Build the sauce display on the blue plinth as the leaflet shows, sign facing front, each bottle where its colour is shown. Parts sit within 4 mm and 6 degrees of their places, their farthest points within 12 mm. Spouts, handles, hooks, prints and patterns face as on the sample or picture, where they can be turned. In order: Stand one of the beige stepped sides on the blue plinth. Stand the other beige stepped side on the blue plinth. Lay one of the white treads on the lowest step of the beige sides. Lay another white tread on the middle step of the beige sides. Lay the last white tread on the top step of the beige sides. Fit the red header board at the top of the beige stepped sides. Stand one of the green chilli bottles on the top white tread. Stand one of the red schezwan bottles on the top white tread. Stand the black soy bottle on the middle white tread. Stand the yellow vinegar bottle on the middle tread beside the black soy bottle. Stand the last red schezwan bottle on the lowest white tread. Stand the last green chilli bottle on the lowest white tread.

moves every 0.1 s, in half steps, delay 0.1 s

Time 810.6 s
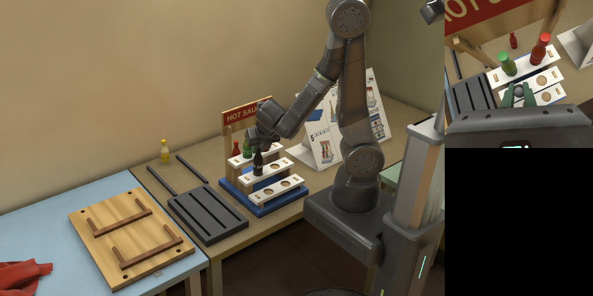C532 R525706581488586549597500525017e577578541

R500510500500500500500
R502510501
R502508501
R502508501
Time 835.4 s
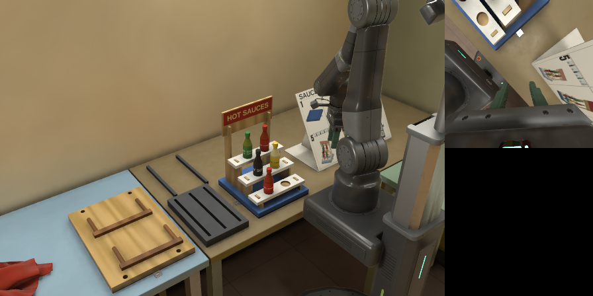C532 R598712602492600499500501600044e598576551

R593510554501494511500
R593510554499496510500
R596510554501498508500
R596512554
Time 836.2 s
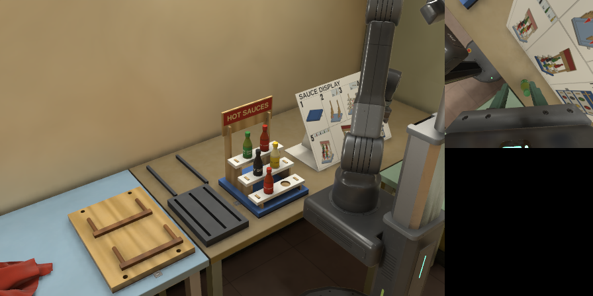C532 R639718625482598499496500600044e615584580

R537520521
R516512508
R503504503
hold
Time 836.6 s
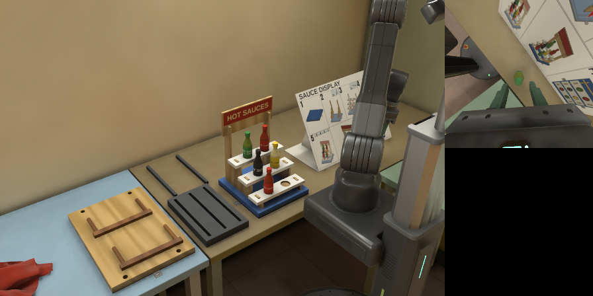C532 R646721629482598499496500600044e622588587

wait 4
R497498497
hold
hold
R498500499
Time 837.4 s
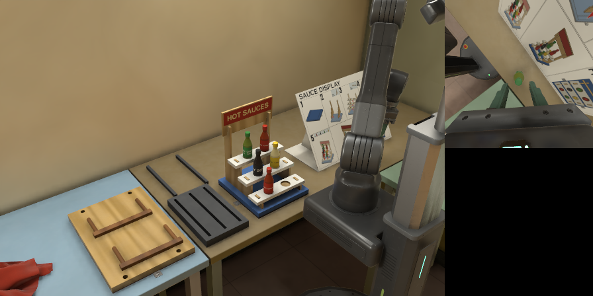C532 R645721629482598499496500600044e621588587

hold
R496514499
R491538498
R490550497500500500486
R490546497
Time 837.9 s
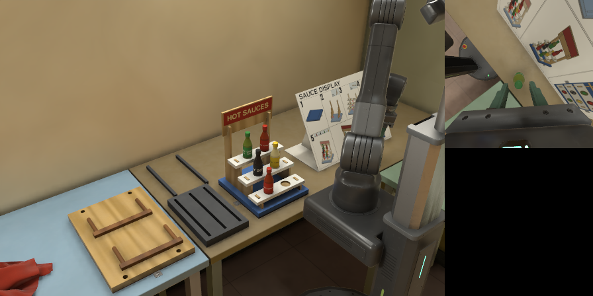C532 R644727629482598499496500600044e622590590

R493530496
R497512497
hold
hold
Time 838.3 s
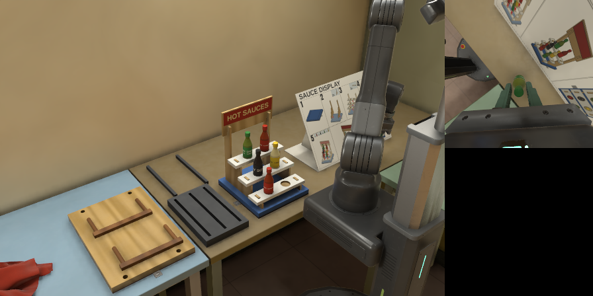C532 R643732629482598499496500600030e624593595

R498498499500500500470
hold
hold
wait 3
R492480494500506500500
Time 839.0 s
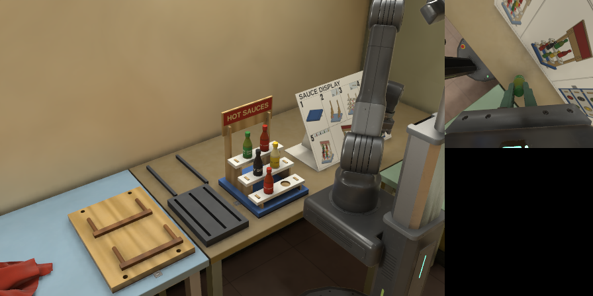C532 R643732629482598499496500600017e623593595

R481462489500512500500
R458454475501520498500
R436460465500526500500
R418466455500530500500
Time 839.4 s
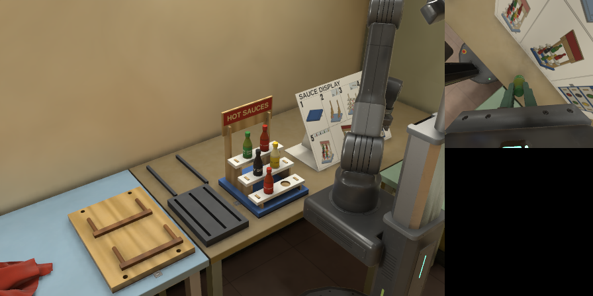C532 R637725625483599502508500600017e616586585

R410474451500532500500
R407478449500532500500
R406482448500532503500
R406488448500532503500
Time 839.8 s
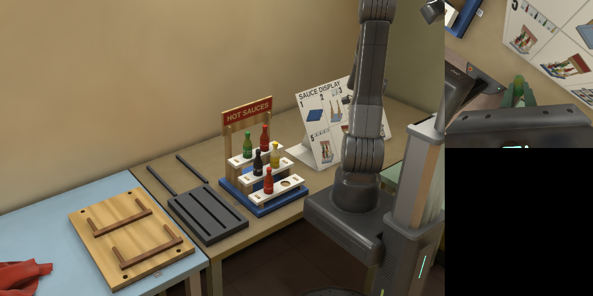C532 R620720616484599505528500596017e607581574

R406490448499534502500
R406488448499534502500
R406486448502532501500
R407486449502532501500
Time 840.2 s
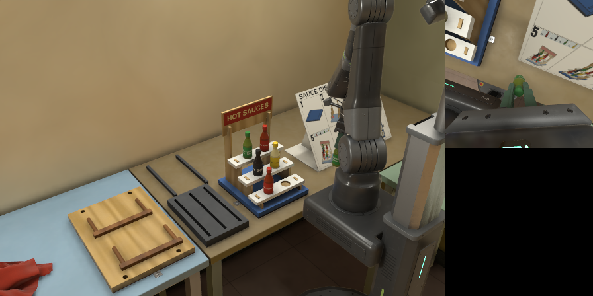C532 R600718605485599509552500586017e599577559

R409484450499532502500
R410484451499532502500
R410486451499532502500
R410488451500532503500
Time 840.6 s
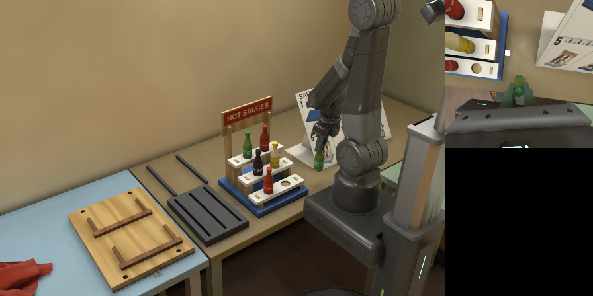C532 R578714593489599513573499569017e598575543

R409490453500530503500
R409494453499530502500
R413500454499530502500
R430508465499524502500
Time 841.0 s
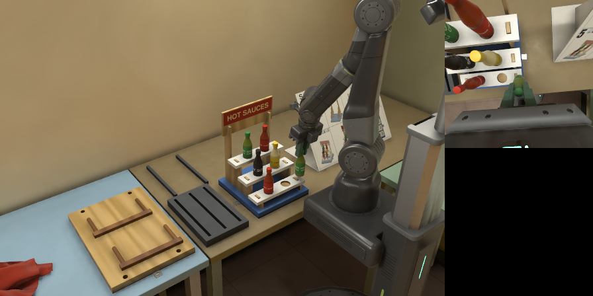C532 R559713582492598516587499550017e595575541

R448516478499514502500
R471516488500508500500
hold
hold
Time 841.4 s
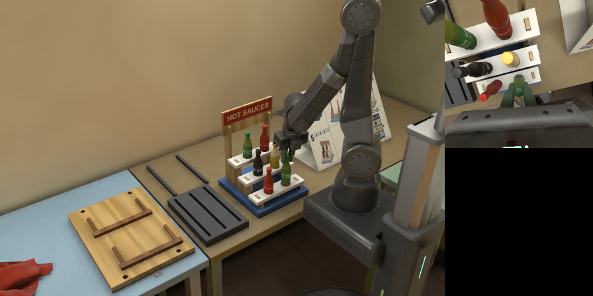C532 R550716578493598517591499541017e587576543

hold
hold
hold
R500500503
R502500504
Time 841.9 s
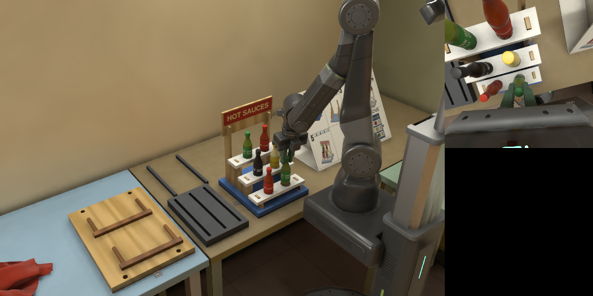C532 R550715578493598516591500541017e587576543

hold
hold
hold
R500502500500502500500
R501508498500506500500
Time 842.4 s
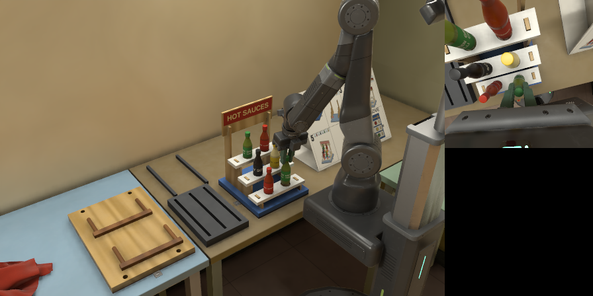C532 R550716578493598516591500541017e587576543

R501510498
R500510500
R502508501
R502508501
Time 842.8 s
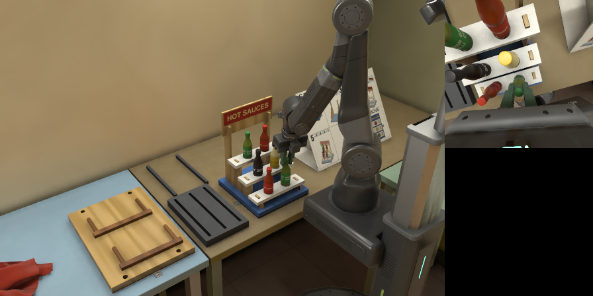C532 R550718578494598517592500538017e582577544

R500510500
R500510500
hold
R503502500
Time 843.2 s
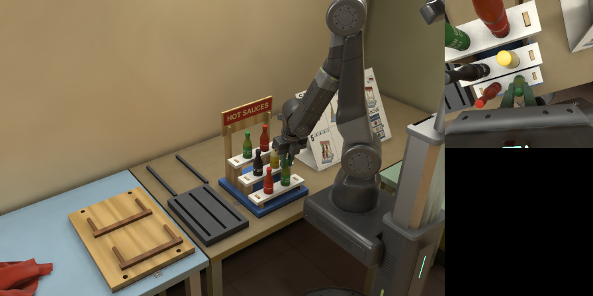C532 R550720578493598517592500538017e580577545

hold
hold
R502502501498500499523
hold
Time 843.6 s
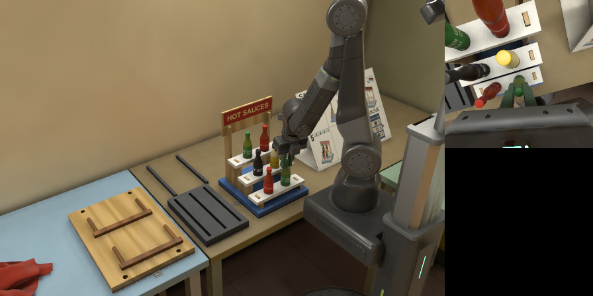C532 R550720578493598516592500538017e580577545

hold
hold
R500500500
hold
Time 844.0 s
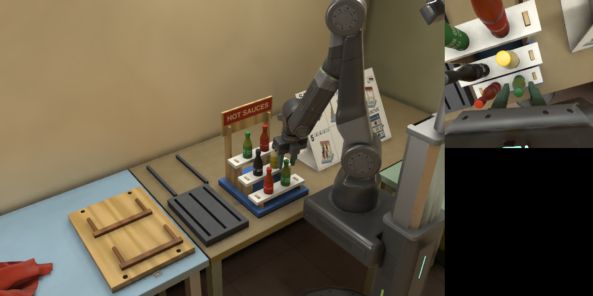C532 R550720578494598516592500538040e579577546

hold
hold
R503472497
R506444492
R518434491
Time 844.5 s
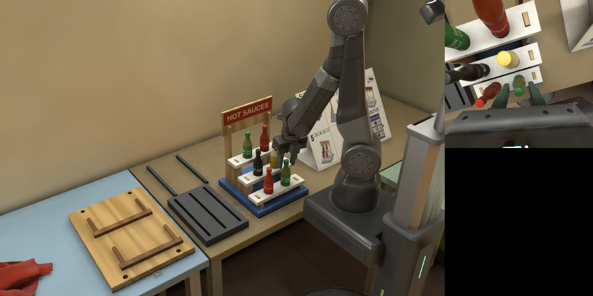C532 R550718578494598516592499538040e583576544

R530440499497502500509
R551450514
R572460526497500497519
R587472536495500496500
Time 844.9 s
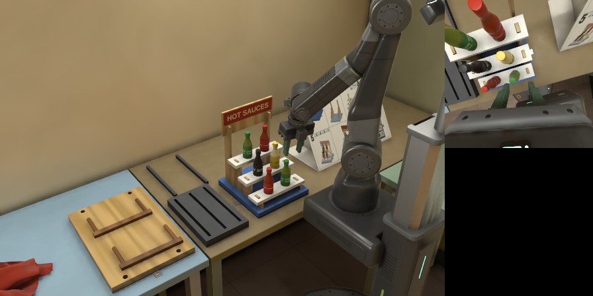C532 R557705578493599515593501538048e608575537

R592484543495500496500
R595494545495500496500
R592496543495500496500
R577496536
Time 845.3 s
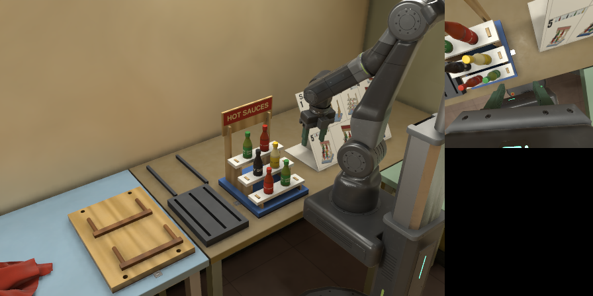C532 R576700586495599511592501538059e616576527

R559498526498500496500
R534500515
hold
hold
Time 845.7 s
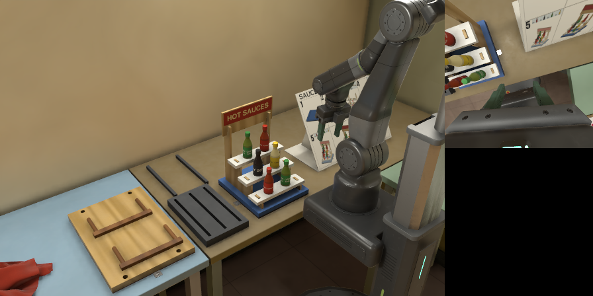C532 R589700592496600509592500538059e611576524

hold
hold
hold
R500500500
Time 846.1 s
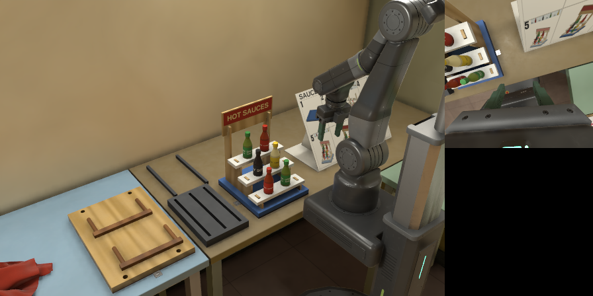C532 R589700592496600509592500538059e611576524

hold
hold
hold
hold
